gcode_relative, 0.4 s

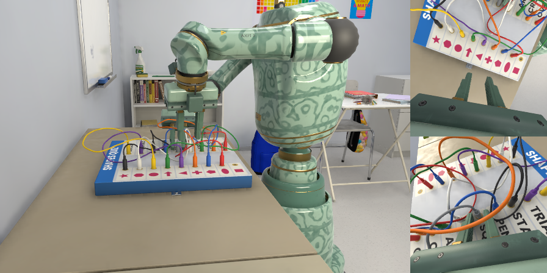R 475 209 54, 10 70 -71, 99 -15 -1, 22. L 467 453 154, 2 -26 -97, -99 -13 2, 30. Base. Camera 549 1228 359, -15 -95 -26, -99 15 1

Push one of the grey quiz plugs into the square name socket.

T1 G91 G1 X-3.0 Y-12.6 Z14.1
